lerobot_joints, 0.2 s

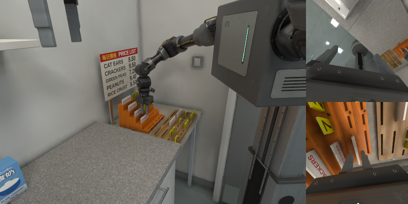R joints 61 61 -93 87 -60 -12 -128, 439 -489 917, 1 0 -100, -87 49 -1, 24. L joints 140 13 -133 79 -74 52 144, 564 220 1422, 0 0 -100, 0 -100 0, 110. Torso joints 937. Base. Camera 405 584 1435, -2 -92 -38, -100 3 -2
{"right_j1.pos": 61.2, "right_j2.pos": 61.2, "right_j3.pos": -93.4, "right_j4.pos": 86.8, "right_j5.pos": -59.6, "right_j6.pos": -12.1, "right_j7.pos": -128.2, "right_grip.pos": 22, "left_j1.pos": 139.7, "left_j2.pos": 13.4, "left_j3.pos": -132.9, "left_j4.pos": 79.4, "left_j5.pos": -74.2, "left_j6.pos": 51.8, "left_j7.pos": 144.5, "left_grip.pos": 100, "t1.pos": 937.4, "forward.pos": 0.0, "left.pos": 0.0, "turn_left.pos": 0.0}

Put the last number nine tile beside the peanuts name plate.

{"right_j1.pos": 61.1, "right_j2.pos": 67.0, "right_j3.pos": -92.9, "right_j4.pos": 93.9, "right_j5.pos": -60.2, "right_j6.pos": -12.9, "right_j7.pos": -127.2, "right_grip.pos": 22, "left_j1.pos": 139.8, "left_j2.pos": 13.5, "left_j3.pos": -132.7, "left_j4.pos": 79.7, "left_j5.pos": -74.2, "left_j6.pos": 51.7, "left_j7.pos": 144.7, "left_grip.pos": 100, "t1.pos": 937.3, "forward.pos": 0.0, "left.pos": 0.0, "turn_left.pos": 0.0}
